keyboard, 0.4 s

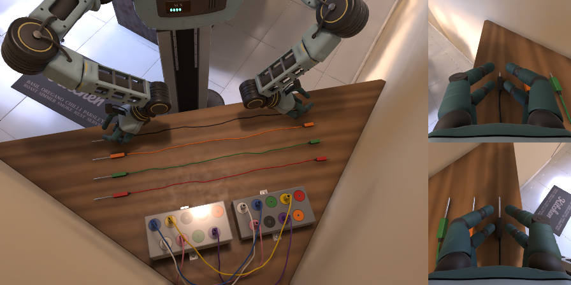R -270 861 422, -71 69 -14, -19 0 98, 17, tips 19 -17 130, 19 16 130, -19 16 130, -19 -16 130. L 339 858 545, 87 47 18, 20 0 -98, 16, tips 19 17 130, 19 -16 130, -19 -15 130, -19 15 130. Base. Camera 906, 5 91 42, 100 -5 0

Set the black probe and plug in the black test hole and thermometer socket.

R> a1 f12 z5 middle 0 -1 0 ring 0 1 0 L> f13 z5 thumb 0 1 0
